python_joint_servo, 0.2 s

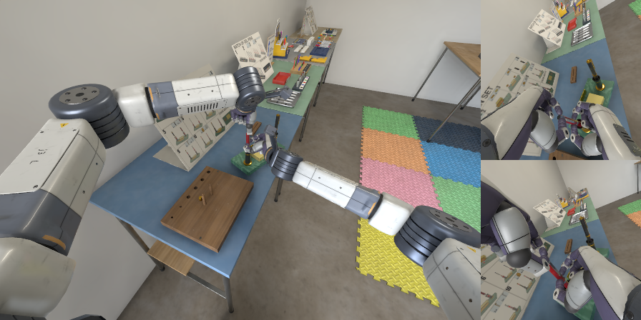R joints 63 17 -79 83 8 -37 136, 682 108 896, 29 85 -44, 95 -32 0, 2, tips 16 33 107, 19 55 109, 6 45 63, -10 43 56, -22 42 51. L joints 94 25 -93 82 59 -80 79, 678 105 955, -1 -2 -100, -95 -31 2, 1, tips 18 -34 106, 18 -57 108, 7 -44 68, -9 -40 60, -21 -40 54. Torso joints 630. Head 12 44. Camera 130 17 1346, 71 15 -69, 20 -98 0
right.servo_j([1.098, 0.305, -1.383, 1.449, 0.146, -0.644, 2.375])
right.gripper.move(0.002)
right.move_thumb(0.016, 0.033, 0.107)
right.move_index(0.019, 0.055, 0.109)
right.move_middle(0.006, 0.045, 0.063)
right.move_ring(-0.010, 0.043, 0.056)
right.move_little(-0.022, 0.042, 0.051)
left.servo_j([1.642, 0.433, -1.618, 1.435, 1.025, -1.401, 1.373])
left.gripper.move(0.001)
left.move_thumb(0.018, -0.034, 0.106)
left.move_index(0.018, -0.057, 0.108)
left.move_middle(0.007, -0.044, 0.068)
left.move_ring(-0.009, -0.040, 0.060)
left.move_little(-0.021, -0.040, 0.054)
torso.move(0.630)
head.move(0.206, 0.763)

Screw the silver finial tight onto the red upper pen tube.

right.servo_j([1.098, 0.307, -1.383, 1.452, 0.145, -0.645, 2.374])
right.gripper.move(0.000)
right.move_thumb(0.015, 0.042, 0.102)
right.move_index(0.023, 0.037, 0.094)
right.move_ring(-0.010, 0.044, 0.055)
right.move_little(-0.021, 0.042, 0.051)
left.servo_j([1.603, 0.536, -1.563, 1.462, 1.127, -1.146, 0.893])
left.gripper.move(0.000)
left.move_thumb(0.019, -0.045, 0.100)
left.move_index(0.022, -0.043, 0.099)
left.move_middle(0.007, -0.044, 0.065)
left.move_ring(-0.010, -0.041, 0.058)
left.move_little(-0.021, -0.041, 0.053)
